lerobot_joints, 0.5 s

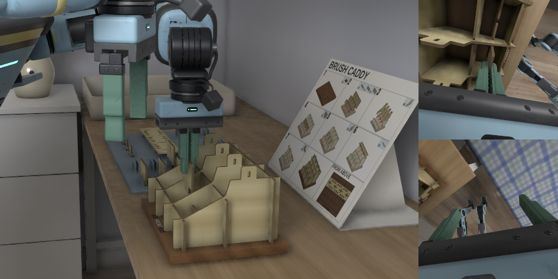R joints 145 54 -88 107 -70 105 -124, 462 -276 1042, 0 1 -100, 1 -100 -1, 110. L joints 134 25 -102 103 100 -81 8, 484 76 882, 0 0 -100, -93 -37 0, 3. Torso joints 338. Base. Camera 637 -994 1200, -10 96 -24, 99 11 2
{"right_j1.pos": 145.2, "right_j2.pos": 54.3, "right_j3.pos": -88.1, "right_j4.pos": 107.4, "right_j5.pos": -69.7, "right_j6.pos": 105.4, "right_j7.pos": -124.4, "right_grip.pos": 100, "left_j1.pos": 134.3, "left_j2.pos": 24.8, "left_j3.pos": -101.8, "left_j4.pos": 103.0, "left_j5.pos": 99.9, "left_j6.pos": -81.4, "left_j7.pos": 8.0, "left_grip.pos": 3, "t1.pos": 338.0, "forward.pos": 0.0, "left.pos": 0.0, "turn_left.pos": 0.0}

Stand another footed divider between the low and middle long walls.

{"right_j1.pos": 145.2, "right_j2.pos": 54.3, "right_j3.pos": -88.0, "right_j4.pos": 107.4, "right_j5.pos": -69.7, "right_j6.pos": 105.4, "right_j7.pos": -124.4, "right_grip.pos": 100, "left_j1.pos": 130.3, "left_j2.pos": 24.7, "left_j3.pos": -103.8, "left_j4.pos": 103.7, "left_j5.pos": 94.9, "left_j6.pos": -78.1, "left_j7.pos": 9.3, "left_grip.pos": 0, "t1.pos": 338.0, "forward.pos": -0.2, "left.pos": -0.2, "turn_left.pos": 0.0}
